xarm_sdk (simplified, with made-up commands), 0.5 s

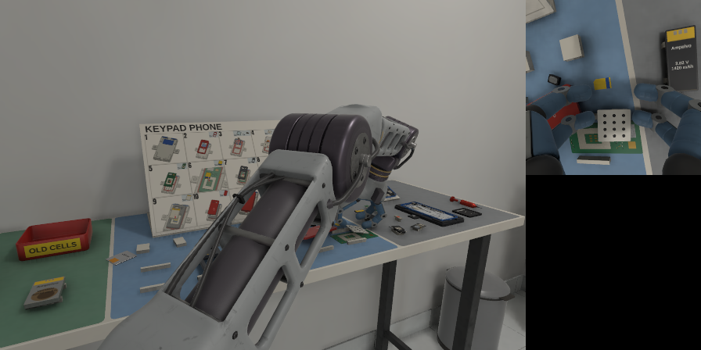R 1079 -80 12, 16 35 -92, 59 -78 -20, 46, tips 18 -31 131, 18 31 131, -18 31 131, -18 -31 131. Base. Camera 279 -164 323, 90 37 -23, 38 -92 0
arm.set_servo_cartesian([1078.7, -80.3, 12.0, -168.0, -19.2, 33.0])
arm.set_gripper_position(311)
arm.move_thumb(18.4, -31.2, 130.7)
arm.move_index(18.4, 31.0, 130.7)
arm.move_middle(-18.4, 31.0, 130.6)
arm.move_ring(-18.4, -31.4, 130.6)
base.move(0.0, 0.0, 0.0)

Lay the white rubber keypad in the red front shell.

arm.set_servo_cartesian([1079.2, -80.3, 12.1, -168.0, -19.2, 33.0])
arm.set_gripper_position(235)
arm.move_thumb(18.4, -25.4, 130.7)
arm.move_index(18.4, 24.3, 130.7)
arm.move_middle(-18.4, 24.3, 130.6)
arm.move_ring(-18.4, -24.7, 130.6)
base.move(0.0, -0.1, 0.0)
